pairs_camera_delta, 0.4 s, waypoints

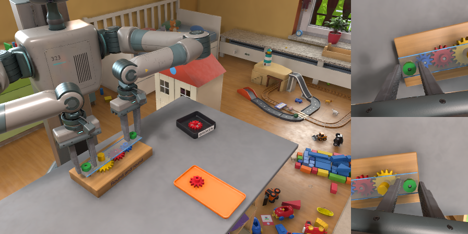R -294 161 943, 1 83 55, -80 34 -50, 43. L -163 66 1085, 0 83 55, -66 42 -62, 43. Base. Camera 738, -1 -83 -55

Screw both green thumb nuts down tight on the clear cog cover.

R: position x=+0 y=+0 z=+0 rotation rx=-0.4 ry=-52.8 rz=-35.1 | L: position x=+0 y=+0 z=+0 rotation rx=-0.4 ry=-52.9 rz=-35.1 | base forward=+0 left=+0 turn_left=+0.0
